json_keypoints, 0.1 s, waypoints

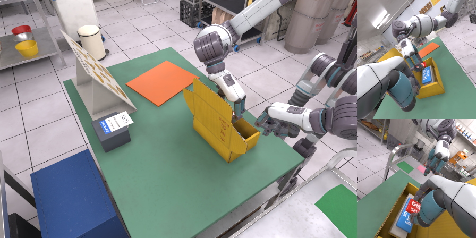R 600 -31 125, 1 1 -100, -6 100 1, 40, tips 22 26 153, 30 86 154, 5 86 154. L 580 132 158, 12 -21 -97, -32 92 -24, 0, tips 30 -54 100, 26 -59 153, 9 -54 93. Base. Camera 1068 398 731, -35 -60 -72, -86 52 -1
{"right": {"points": [598.9, -32.1, 245.1, 601.8, -61.0, 124.9, 597.9, -1.5, 125.3], "thumb": [21.8, 26.1, 153.2], "index": [30.1, 86.2, 154.4], "middle": [5.4, 86.1, 154.5]}, "left": {"points": [565.6, 157.8, 274.5, 577.3, 141.6, 155.7, 583.6, 123.2, 160.5], "thumb": [29.8, -53.8, 100.0], "index": [26.2, -59.1, 153.4], "middle": [8.5, -54.4, 93.1]}, "base": [0.0, 0.0, 0.000]}

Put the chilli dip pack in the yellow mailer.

{"right": {"points": [597.7, -31.8, 223.6, 600.2, -53.0, 103.4, 597.1, -8.4, 103.8], "thumb": [22.7, 44.3, 149.9], "index": [30.0, 75.7, 152.2], "middle": [5.6, 79.4, 152.4]}, "left": {"points": [565.0, 158.0, 273.8, 577.7, 141.9, 155.1, 584.0, 123.5, 160.0], "thumb": [30.0, -54.7, 99.5], "index": [26.0, -60.1, 153.4], "middle": [8.6, -55.7, 93.5]}, "base": [0.2, -0.1, 0.000]}
